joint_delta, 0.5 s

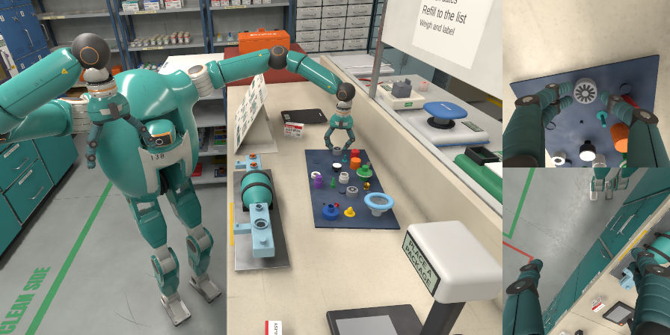R joints 104 70 -52 104 116 -114 -24, 384 -214 324, 0 0 -100, 0 100 0, 126, tips 0 -75 146, 12 74 147, -12 74 147. L joints 96 84 -119 61 -56 67 16, 450 606 40, -2 0 -100, 86 52 -2, 39, tips 0 28 145, 12 -28 147, -12 -28 146. Torso joints 482. Base. Camera 1110 -392 694, -66 52 -54, 65 76 -5

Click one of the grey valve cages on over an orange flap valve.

L487495502498503488499478t500490498i500508499m500507499
